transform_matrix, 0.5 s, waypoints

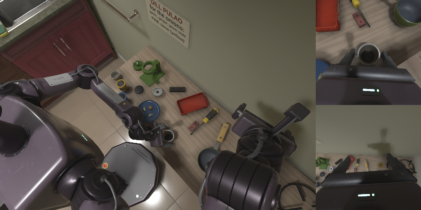R 487 -461 480, 71 -2 -71, -3 -100 0, 110. L 365 -211 47, 42 -41 -81, -69 -72 0, 80. Base. Camera 237 -373 952, 24 32 -92, 62 -78 -11
right matrix: 0.709 -0.031 0.705 0.487 -0.021 -1.000 -0.023 -0.461 0.705 0.001 -0.709 0.480; gripper: 0.110
left matrix: 0.582 -0.693 0.425 0.365 -0.557 -0.721 -0.413 -0.211 0.593 0.004 -0.806 0.047; gripper: 0.080
base: 0.000 0.000 0.000

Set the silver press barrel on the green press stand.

right matrix: 0.708 -0.031 0.705 0.486 -0.021 -1.000 -0.022 -0.461 0.705 0.001 -0.709 0.480
left matrix: 0.582 -0.694 0.424 0.364 -0.557 -0.720 -0.413 -0.211 0.592 0.004 -0.806 0.048; gripper: 0.049
